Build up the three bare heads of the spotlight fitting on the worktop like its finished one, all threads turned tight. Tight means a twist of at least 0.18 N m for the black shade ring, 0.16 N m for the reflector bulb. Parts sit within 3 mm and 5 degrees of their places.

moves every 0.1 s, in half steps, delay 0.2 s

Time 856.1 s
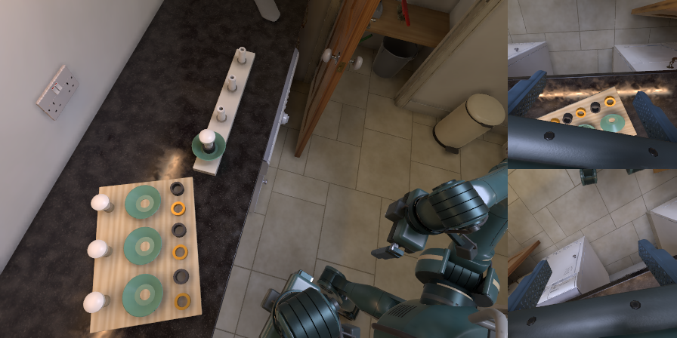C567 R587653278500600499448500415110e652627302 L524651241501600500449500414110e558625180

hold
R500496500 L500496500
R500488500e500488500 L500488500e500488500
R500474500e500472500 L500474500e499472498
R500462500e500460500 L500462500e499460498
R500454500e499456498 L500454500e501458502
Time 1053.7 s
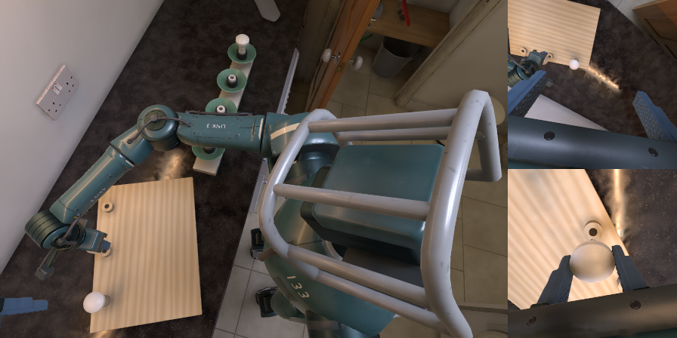C567 R410700279499600500401499515049e460639332 L449593230501600500513500401110e512568203

R563490612501488497500e543484618
R563492611501486497500e556488615
R564492613502486499500
R564490613502488499500
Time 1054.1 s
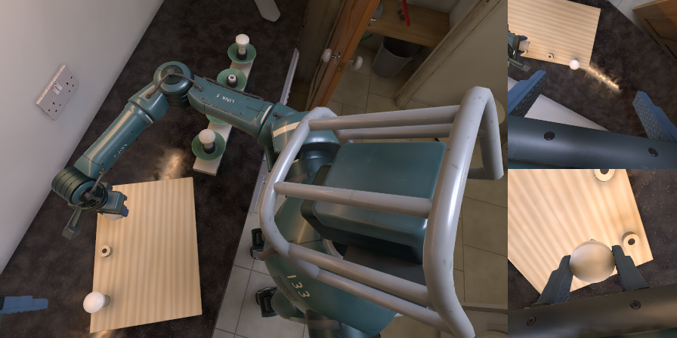C567 R421694298499600500400499509049e467633357 L449593230501600500513500401110e512567203

R565492615502488499500
R564492613502486499500
R565492615502486499500
R564492613502488499500
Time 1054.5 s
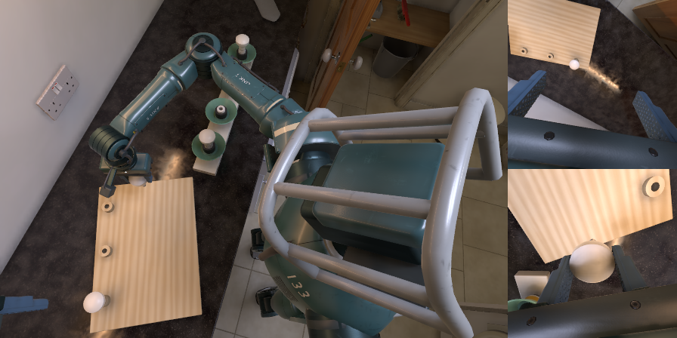C567 R436692324499600500400499498049e482632379 L449593230501600500513500401110e512567203

R564492613502488499500
R565492615502488499500
R564492613501488497500
R564492613501488497500
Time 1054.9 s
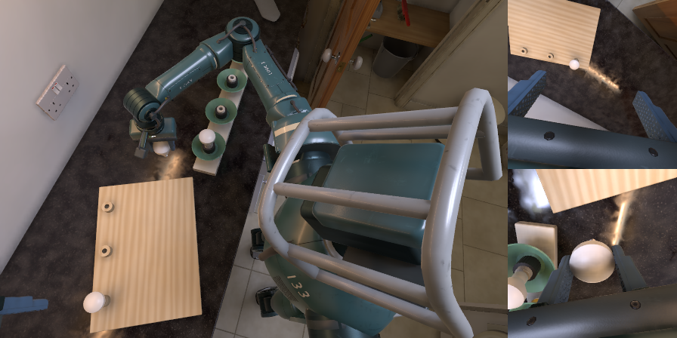C567 R450691348499600500401499488049e505633395 L449593230501600500513500401110e512567203

R566490612502488499500
R566490612504486498500e609514507
R566492612504486498500e601516502
R565492611502488499500e593516495
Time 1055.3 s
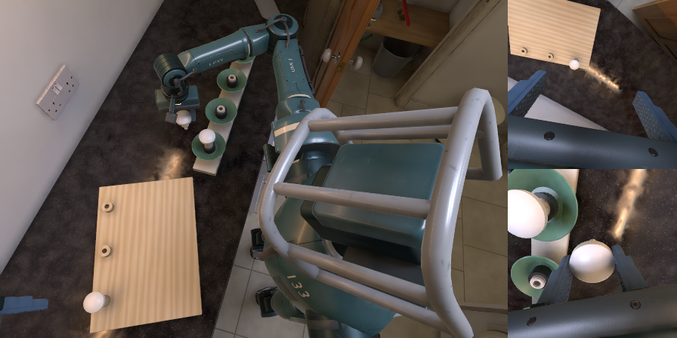C567 R463689372500600500402499479049e529635402 L449593230501600500513500401110e512567203

R566490612501488497500e584510491
R566490612501488497500e573506488
R566490612502486499500e565506485
R565490611502486499500e550504487
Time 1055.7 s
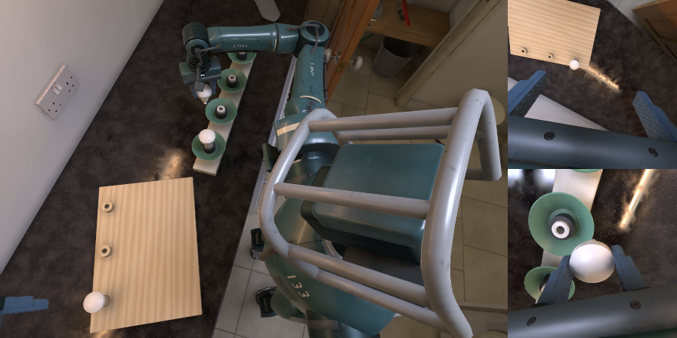C567 R477687395500600499405500470049e550638401 L449593230501600500513500401110e512568203

R563490607501488497500e537504489
R558494598501488497500e529500491
R542504573502490499500e515502494
R525514541 Le500496500
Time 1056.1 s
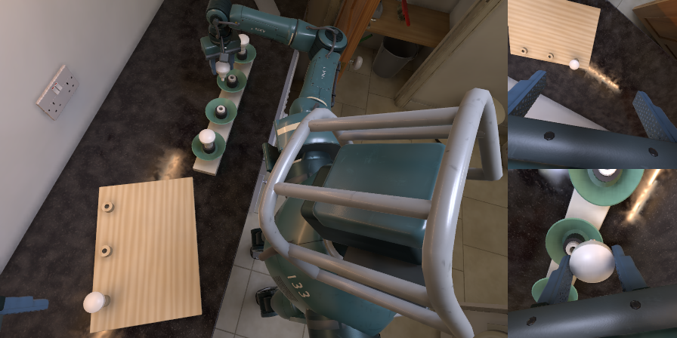C567 R489686416500600499407500462049e561639399 L449593230501600500513500401110e512567203

R510512518
hold
hold
hold
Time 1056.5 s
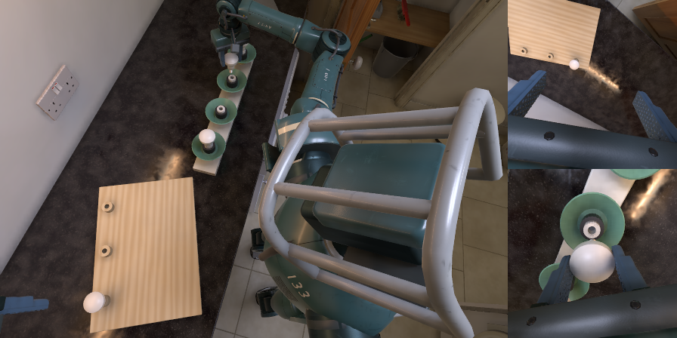C567 R495688427500600500409500458049e564640397 L449593230501600500513500401110e512567203

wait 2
R504502486
R507506476
R507510480
R502510492
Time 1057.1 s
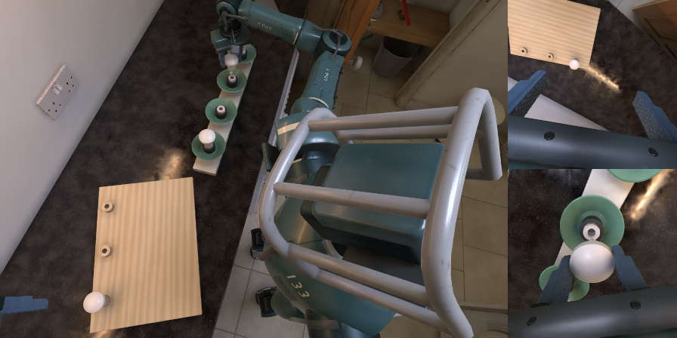C567 R496688425500600500409500458049e565640397 L449593230501600500513500401110e512567203

R501512497
R500512500
R500514500
R500514500
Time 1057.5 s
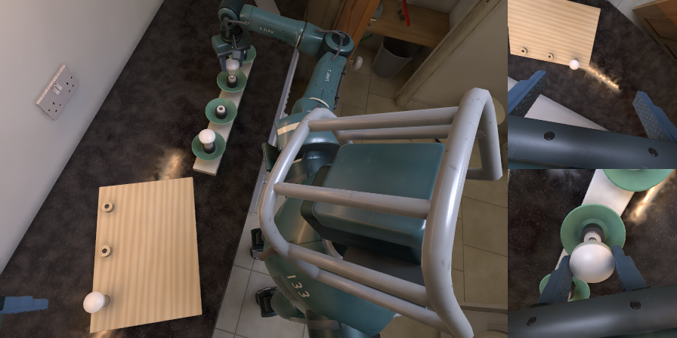C567 R496691423500600500409500458049e566640397 L449593230501600500513500401110e512567203

R500514500
R500514500
hold
hold
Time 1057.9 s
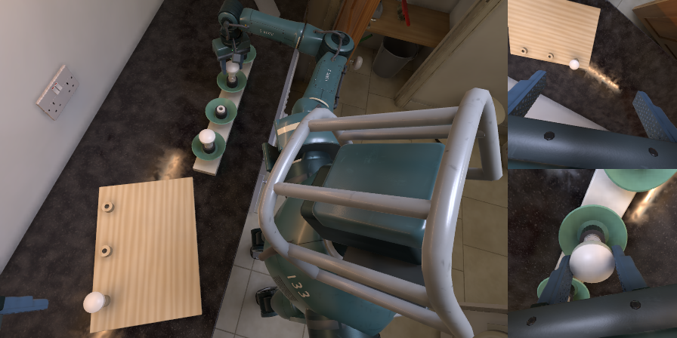C567 R496693423500600500409500458049e567640396 L449593230501600500513500401110e512567203

hold
R499502498500544500500
R499502498501588502500e502504499
R499502498500610504500
